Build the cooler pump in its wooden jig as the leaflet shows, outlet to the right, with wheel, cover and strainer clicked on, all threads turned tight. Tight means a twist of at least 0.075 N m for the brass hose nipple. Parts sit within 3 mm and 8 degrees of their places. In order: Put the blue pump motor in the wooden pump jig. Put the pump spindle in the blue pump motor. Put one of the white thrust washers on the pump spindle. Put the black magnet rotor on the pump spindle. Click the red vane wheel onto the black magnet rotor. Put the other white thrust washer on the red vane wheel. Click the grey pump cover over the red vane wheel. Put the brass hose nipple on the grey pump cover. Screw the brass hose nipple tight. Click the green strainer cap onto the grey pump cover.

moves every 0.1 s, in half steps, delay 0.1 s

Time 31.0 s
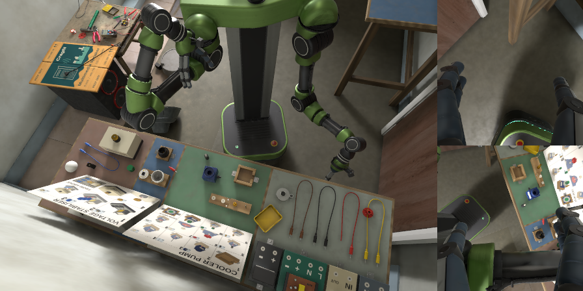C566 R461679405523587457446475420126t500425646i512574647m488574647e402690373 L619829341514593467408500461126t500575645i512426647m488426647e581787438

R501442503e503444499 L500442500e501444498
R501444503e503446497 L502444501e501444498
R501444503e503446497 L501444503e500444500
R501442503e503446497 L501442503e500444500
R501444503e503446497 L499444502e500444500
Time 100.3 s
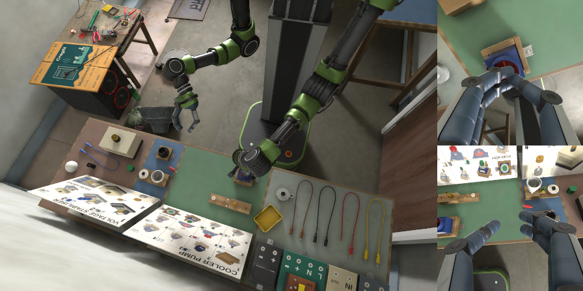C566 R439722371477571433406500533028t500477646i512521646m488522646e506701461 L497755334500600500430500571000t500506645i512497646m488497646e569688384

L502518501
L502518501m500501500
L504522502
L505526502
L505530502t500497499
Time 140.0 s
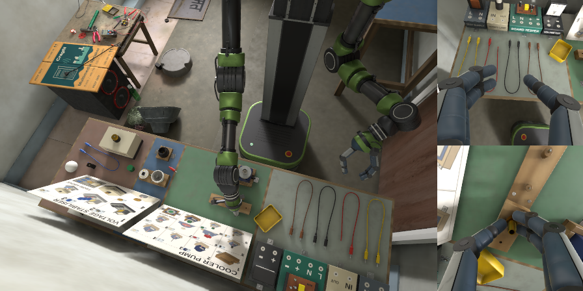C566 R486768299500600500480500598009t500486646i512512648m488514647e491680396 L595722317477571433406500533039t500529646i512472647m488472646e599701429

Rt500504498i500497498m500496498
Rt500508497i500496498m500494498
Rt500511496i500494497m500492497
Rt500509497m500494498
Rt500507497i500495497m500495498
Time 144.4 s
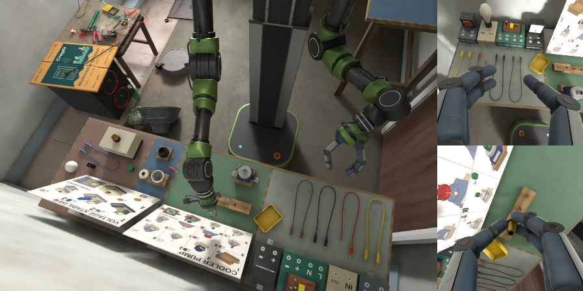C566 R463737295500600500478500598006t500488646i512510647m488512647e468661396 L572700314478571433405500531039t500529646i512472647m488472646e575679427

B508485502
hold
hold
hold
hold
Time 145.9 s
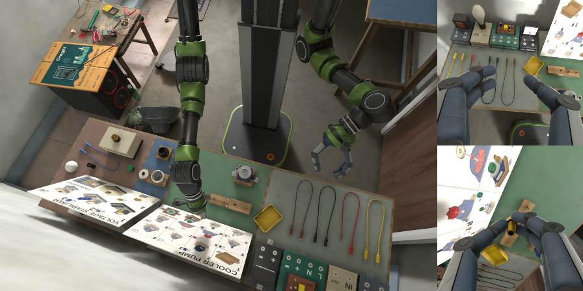C566 R457737293500600500478500598006t500488646i512510647m488512647e460661394 L565700313478571433405500531039t500529646i512472647m488472646e567679425

R495500506500484513500
R492502512504468526500
R486504516505452537500
R481506518507442547500
R479506517508434550500
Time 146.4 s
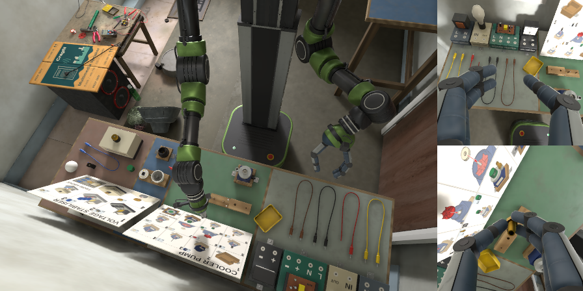C566 R455737294489599501466495594006t500488645i512510647m488512647e461661394 L565700313478571433405500531039t500529646i512472647m488472646e567679425

R478504514509430552500
R478500510509426552500
R481496507509426552500
R486492502510424551500
R492490498512424550500
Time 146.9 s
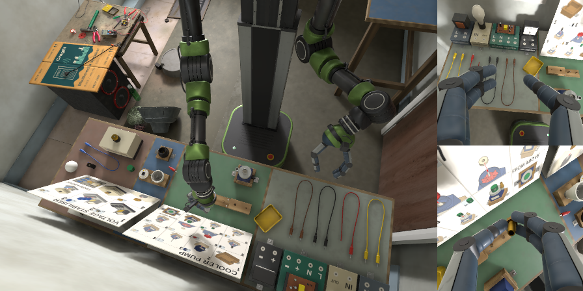C566 R450738296454588492430470565006t500488645i512510647m488512647e465663397 L565700313478571433405500531039t500529646i512472647m488472646e567679425

R501490494513424548500
R506490492514424546500
R511490490514422546500
R518490490515422544500
R525490489516420542500
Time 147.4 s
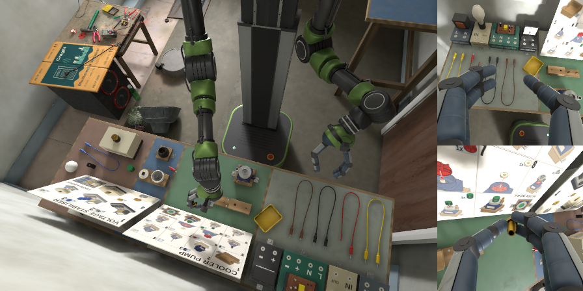C566 R450736294438574473421444526006t500488645i512510647m488512647e467664398 L565700313478571433405500531039t500529646i512472647m488472646e567679425

R528492491518420541500
R535494492519420540500
R538496493519420540500
R544500496520420538500
R548502500523420537500
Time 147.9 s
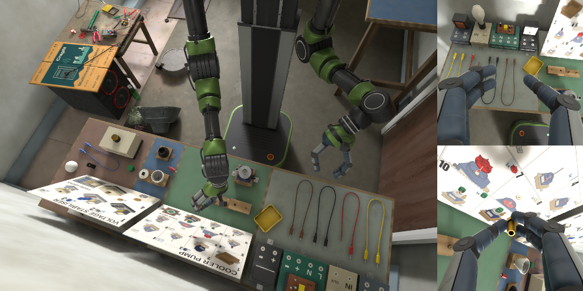C566 R455735291441561447439424479006t500488645i512510647m488512647e470665401 L565700313478571433405500531039t500529646i512472647m488472646e567679425

R550506505525420536500
R554510512526420534500t500507497m500494498
R557514515528420535500t500508497i500494498m500493498
R557516519529422533500t500509496m500492497
R556518526532422532500
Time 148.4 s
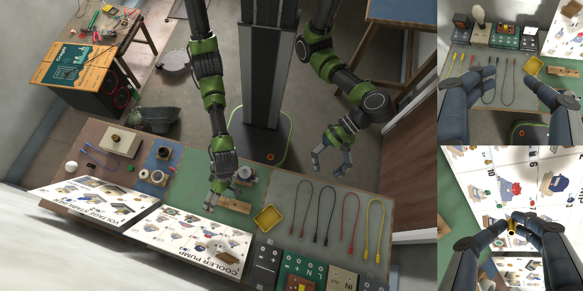C566 R466736291461560430480420443006t500488645i512510647m488512647e472667403 L565700313478571433405500531039t500529646i512472647m488472646e567679425

R558520533532422530500i500493497
R556522541535422529500
R554524546536422527500
R550526554538422528500
R546528558540422527500
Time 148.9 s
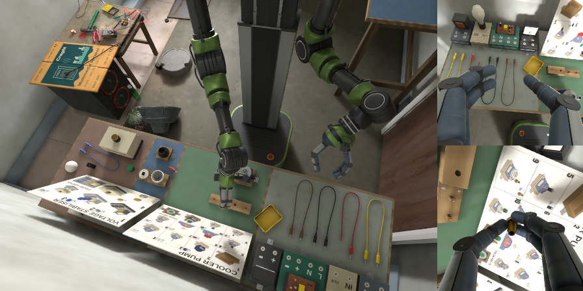C566 R478740297485570430531436430005t500488645i512510647m488512647e474668406 L565700313478571433405500531039t500529646i512472647m488472646e567679425

R543528566543424526500
R537526572545424527500
R533524581546426525500
R528522588548426524500
R520520595551428523500
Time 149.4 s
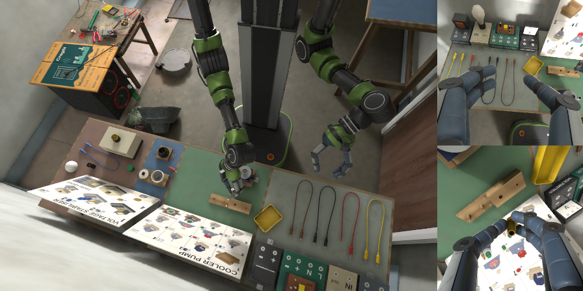C566 R486746310503586449574464443005t500488645i512510647m488512647e476669409 L565700313478571433405500531039t500529646i512472647m488472646e567679425

R513516596553430524500
R508510594554432522500
R503506585550438521500
R501502571544448518500
R499502555534460513500t500507498i500494498m500493498
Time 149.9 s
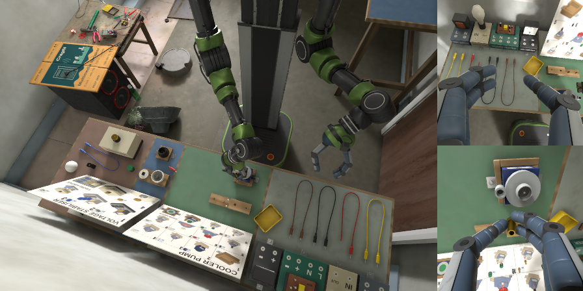C566 R490750328505599484597492477005t500488645i512510647m488512647e478671412 L565700313478571433405500531039t500529646i512472647m488472646e567679425

R498500534521476507500t500506498i500495498m500494498
hold
R498498508504496502500
hold
hold
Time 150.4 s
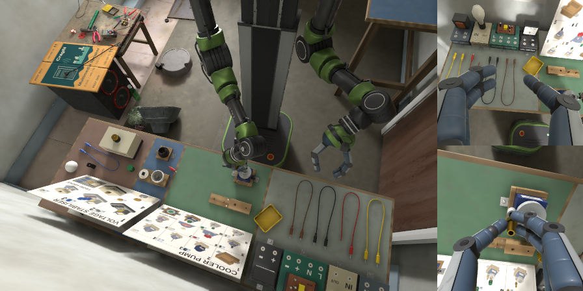C566 R489750335500600500600500494006t500488645i512510647m488512647e478671413 L565700313478571433405500531039t500529646i512472647m488472646e567679425

R501500503499500506500
R502500505498500510500
R502504505497500512500
R501506507498500510500
R501510507
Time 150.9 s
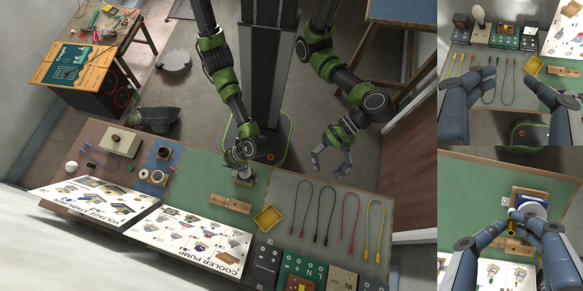C566 R489750336496600499600504494006t500488645i512510647m488512647e479670412 L565700313478571433405500531039t500529646i512472647m488472646e567679425

R500510504498500504500
R498512504
R499512502
hold
hold
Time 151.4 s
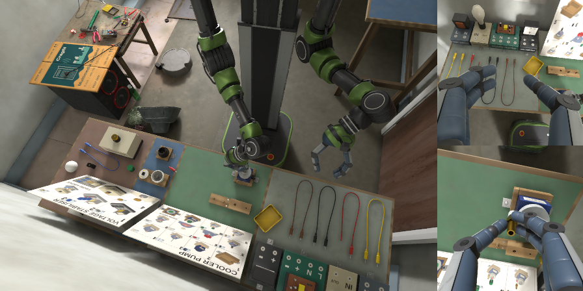C566 R490753336493600498600507494006t500488645i512510647m488512647e480670412 L565700313478571433405500531039t500529646i512472647m488472646e567679425

hold
R498500504
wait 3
R498500504500526500500t500508497m500493497
R498500504500556500500t500509496i500494498m500492497
R499500502500592500500t500510496i500493498m500491497
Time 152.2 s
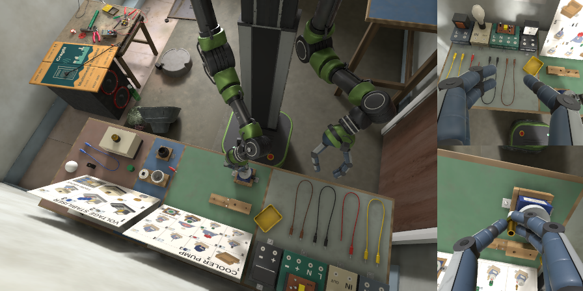C566 R490753336493600498599507492006t500488645i512510647m488512647e481670411 L565700313478571433405500531039t500529646i512472647m488472646e567679425

R501500503500620500500t500509496m500492497
R501500503500636500500t500510496
R501498503502644501500t500511495i500492497m500491496
R499498502502646501500t500513495m500490496
R498498504503648499500i500491497
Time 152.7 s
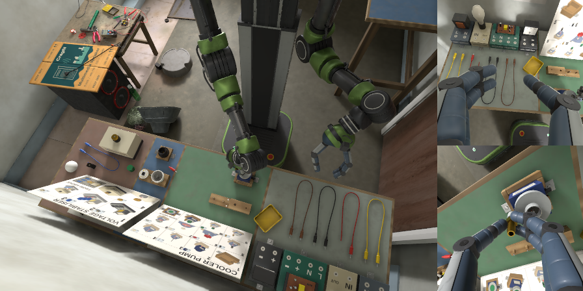C566 R490754336494600502567506426005t500488645i512509647m488511646e482660396 L565700313478571433405500531039t500529646i512472647m488472646e567679425

R498498504501650498500
R498498504501650498500
R499500502501650498500
R499500502501648498500
R499500502501648498500
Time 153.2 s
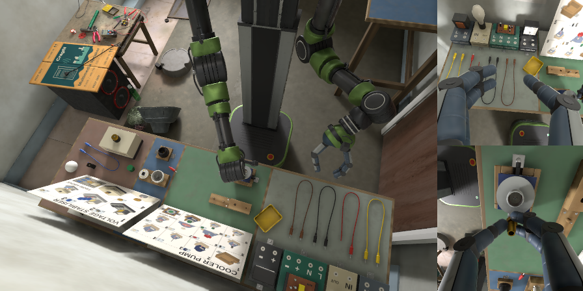C566 R491754336499600506475506403004t500488645i512509647m488511646e474658391 L565700313478571433405500531039t500529646i512472647m488472646e567679425

R499500502501648498500
R499500502499650497500
R498500504499650497500
R497500503498650499500
R498500504498646499500
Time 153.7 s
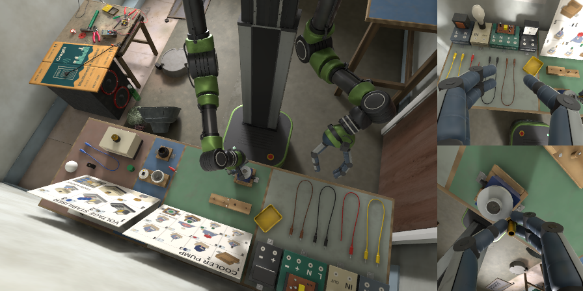C566 R491754336504600504406506467004t500488645i512509647m488511646e467670409 L565700313478571433405500531039t500529646i512472647m488472646e567679425

R498500504498632499500
R498500504497610497500t500509496i500493497m500492497
R498500504496574498500t500503499i500498499m500497499
R499500502496542498500t500499500i500501500m500501500
Rt500498500i500502500m500502500
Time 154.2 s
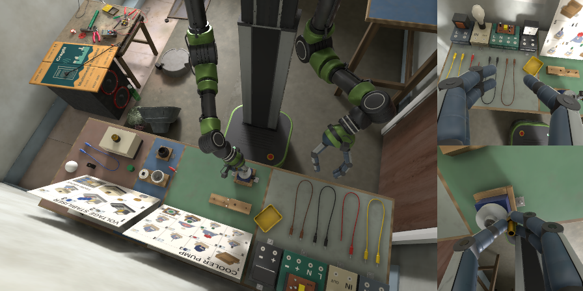C566 R490753336507600500412506547005t500488645i512509647m488512646e466677427 L565700313478571433405500531039t500529646i512472647m488472646e567679425

Rt500497500i500503500m500504500
Rt500496500i500505500m500504500
Rt500494500i500509500m500506500
Rt500496500i500509500m500505500
Rt500498500m500502500
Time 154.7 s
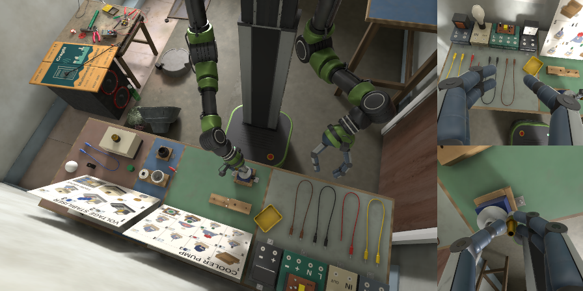C566 R490754336507600498416507554015t500483645i512514647m488516647e466677429 L565700313478571433405500531039t500529646i512472647m488472646e567679425

Ri500501500
Rm500499500
R502492501503500508500t500498501
R504488502504496515500
R504486502502472514500i500499500
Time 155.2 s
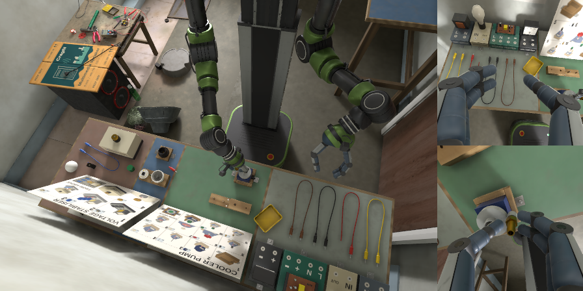C566 R490753336505600499416505554020t500481646i512519647m488518647e466677429 L565700313478571433405500531039t500529646i512472647m488472646e567679425

R503490503500444509500t500499500
R500494504500408504500
R500498504500380500500t500501500
R500498504500362500500t500501500
R500498504501354498500
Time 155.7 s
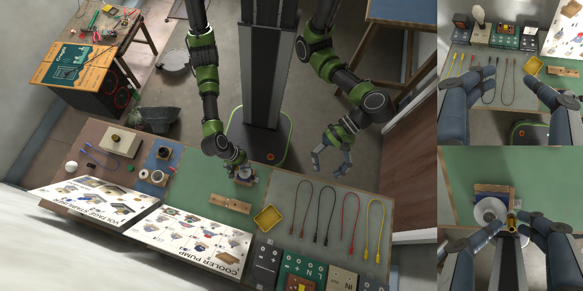C566 R491752336499600500400499508020t500480646i512518647m488518647e467675423 L565700313478571433405500531039t500529646i512472647m488472646e567679425

R499496506503350499500
R499496506503350499500
R499496506503348499500
R498496505503350499500
R498496505504350502500
